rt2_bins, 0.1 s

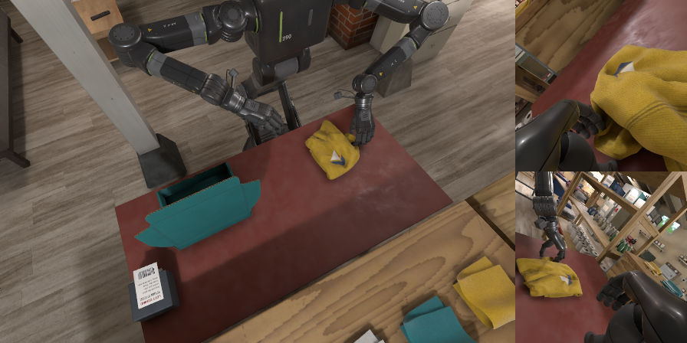R 332 -246 232, 20 24 -95, 61 73 31, 47, tips 16 16 124, 21 78 125, 4 78 126, -13 78 122, -28 80 109. L 395 123 19, 0 0 -100, -94 34 0, 47, tips 15 -16 124, 21 -78 125, 4 -78 125, -13 -79 122, -28 -81 109. Base. Camera 826 -492 932, -45 17 -88, 44 90 -5

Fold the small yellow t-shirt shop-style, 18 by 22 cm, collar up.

0 128 128 128 128 128 128 130 128 128 128 128 128 128 128 128 128 128 128 128 128 128 128 128 128 128 128 129 128 129 128 128 128 128 128 128 128 128 128 128 128 128 128 128 128 128 128 128
